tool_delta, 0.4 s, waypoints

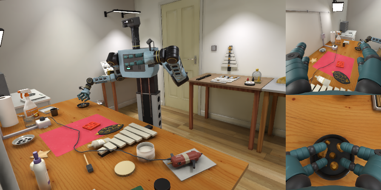R -640 513 1613, -35 76 -54, -84 0 54, 23, tips 19 -20 109, 19 20 108, -19 20 108, -19 -20 108. L -68 86 947, -94 7 33, 34 3 94, 112, tips 19 66 131, 19 -66 131, -19 -66 131, -19 66 131. Base. Camera 568, -2 29 96, 100 7 0

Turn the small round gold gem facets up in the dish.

R496496509507499493494t500503499i500497499m500497499r500503499 L500500500500500500500 B500500500
